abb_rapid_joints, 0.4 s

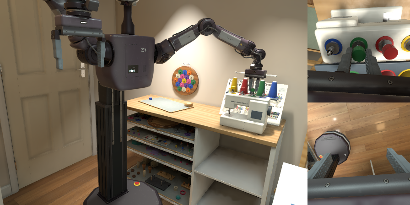R joints -2 143 5 96 -84 53 103, 399 -433 1201, 0 0 -100, 0 -100 0, 110. L joints -46 147 -35 63 13 62 -124, 491 635 1019, 0 0 -100, -100 -1 0, 25. Torso joints 717. Base. Camera 959 -711 1251, -68 69 -25, 71 71 3
T_ROB_R: MoveAbsJ [-1.7,143.2,5.2,96.3,-83.7,53.0,102.9], vmax, fine, tool0;
T_ROB_R: g_MoveTo 110.0;
T_ROB_L: MoveAbsJ [-46.2,147.0,-34.9,62.7,12.8,62.1,-124.0], vmax, fine, tool0;
T_ROB_L: g_MoveTo 25.0;
Set_torso [716.8];
Set_base [0.0,0.0,0.0];

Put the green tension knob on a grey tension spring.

T_ROB_L: MoveAbsJ [-46.0,146.8,-34.1,62.9,11.1,62.1,-124.8], vmax, fine, tool0;
T_ROB_L: g_MoveTo 40.0;
Set_base [-0.1,0.0,0.0];
